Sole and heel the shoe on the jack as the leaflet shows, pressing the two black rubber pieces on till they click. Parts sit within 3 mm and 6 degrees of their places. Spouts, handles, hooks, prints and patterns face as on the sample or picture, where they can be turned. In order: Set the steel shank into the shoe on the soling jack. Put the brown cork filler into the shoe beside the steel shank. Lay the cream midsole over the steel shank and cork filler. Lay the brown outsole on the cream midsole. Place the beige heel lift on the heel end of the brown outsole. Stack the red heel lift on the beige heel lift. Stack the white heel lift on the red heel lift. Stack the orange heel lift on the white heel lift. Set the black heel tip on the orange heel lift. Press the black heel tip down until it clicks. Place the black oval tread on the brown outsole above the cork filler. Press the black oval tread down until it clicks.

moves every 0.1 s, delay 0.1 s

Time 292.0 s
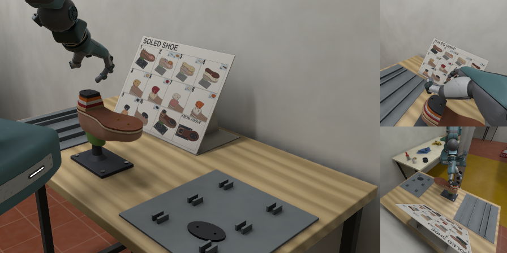C522 R435574519473592528570498572040t572568595i521633606m504614626e413465422

Rt485536478i506508493
Rt489514491i501499501m500508493
Rt495495505i494478517m500481511
Rt494479514i491446528m500433515
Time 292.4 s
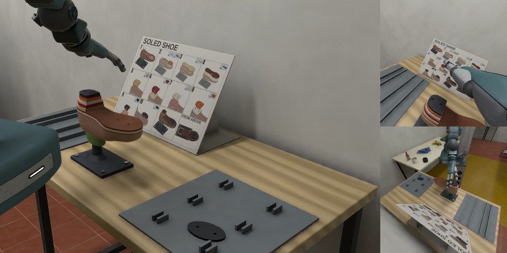C522 R435574519473592528570498572022t560601575i524635606m504643611e413465422

Rt483465514i494421521m501404483
Rt470456504i497433508m502422458
Rt471462494i499462498m502463457
Rt479475493i501483496
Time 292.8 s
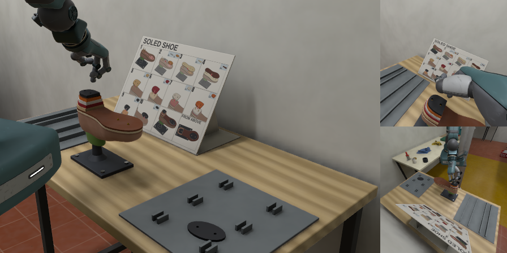C522 R435574519473592528570498572000t533557585i517556627m506545584e413465422

Rt491490496i500493498m500498493
Rt497497499i501495498m500500494
R499502500t497497499i500497499
R499507500m500500497
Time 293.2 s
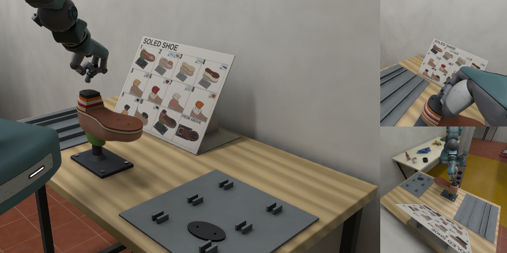C522 R435574519473592528569498572000t523546581i517548624m506544575e413466422

R500512500i500500501
R500515500
R500515500
R500513500
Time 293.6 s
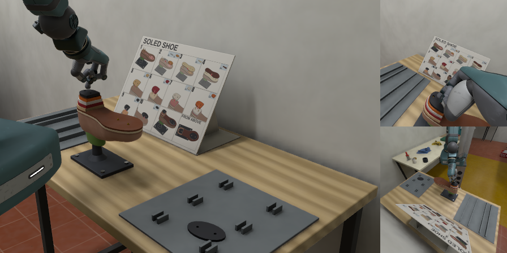C522 R435580519473592528569498572000t521544581i518547624m506544574e414467426

R500511500
R499512499i499502501
R499512499
hold
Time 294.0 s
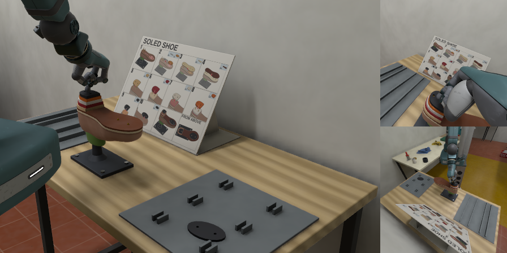C522 R435581520474592530570496572000t521544581i518544623m506544574e415468427

Ri499505502
hold
Ri499507502
R498510498
R498506498i499506502
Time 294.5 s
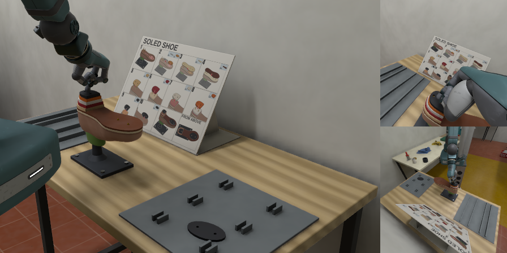C522 R435581520474592530570497572000t521544580i518544623m506544574e415468427

R499499498i498509503
R499490499i498507502
R500484500i498507502
R500483500i500499500
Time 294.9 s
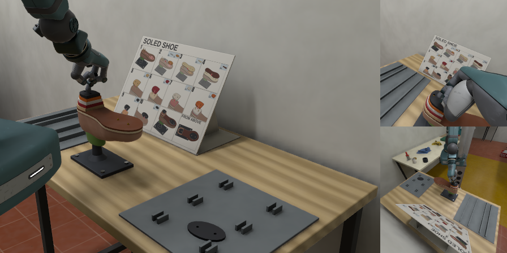C522 R435578520473592528569498572000t521544580i517551625m506544574e413466424

R500489500i501497499
Ri501496499
R500499500
hold
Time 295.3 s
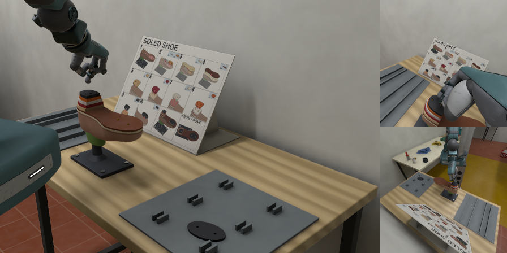C522 R435575520473592528569498572000t521544580i517549625m506544574e413466422

hold
Rt500500502i499502501
Rt499498517i498516503
Rt497481538i497533504
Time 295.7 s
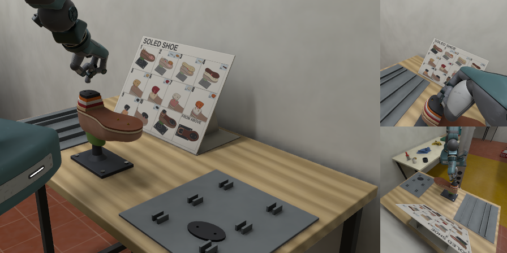C522 R435575519473592528569498572000t521544585i517551626m506544574e413466422

Rt495458541i498545501
Rt496448525i500542497
Rt498460506i501525496
Rt499482498i500514496
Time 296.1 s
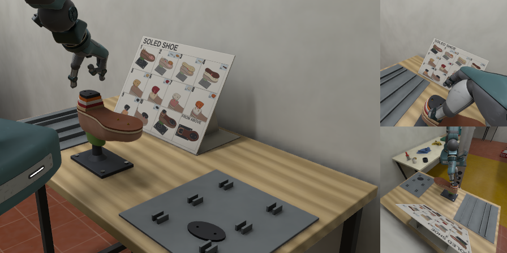C522 R435575519473592528569498572061t516495625i515599626m506544574e413466422

Rt500493498i500506498
hold
hold
hold
hold
